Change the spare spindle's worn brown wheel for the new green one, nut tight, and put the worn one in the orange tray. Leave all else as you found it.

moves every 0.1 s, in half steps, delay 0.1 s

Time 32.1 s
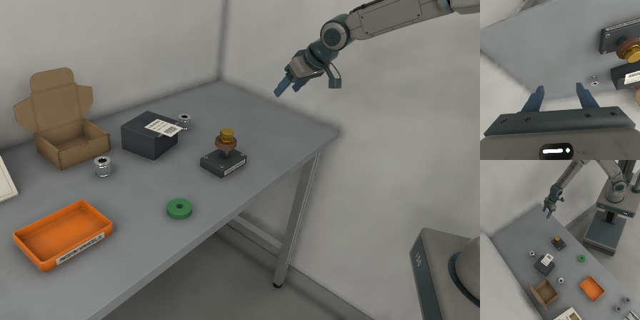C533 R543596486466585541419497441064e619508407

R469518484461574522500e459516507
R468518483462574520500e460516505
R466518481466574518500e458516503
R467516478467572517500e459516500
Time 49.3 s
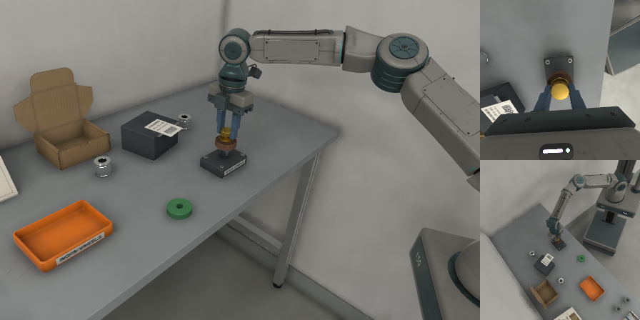C533 R505617456500600500585500448034e589551432

R500496500499386498500e501516507
R500496500499386498500
R500496500499386498500
R500494500499386498500e499516506
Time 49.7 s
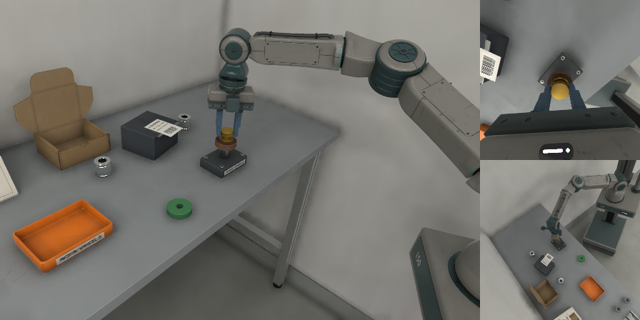C533 R505617456500600500597500525034e590555434

R500494500499394498500
R500494500499426498500
R500494500500458500500
R500494500500474500500
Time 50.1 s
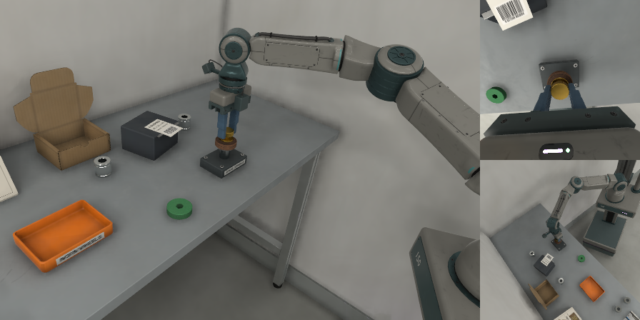C533 R505617456500600500558500581034e590557435

R500494500500476500500
R500494500500478500500
R500494500500478500500
R500494500500478500500
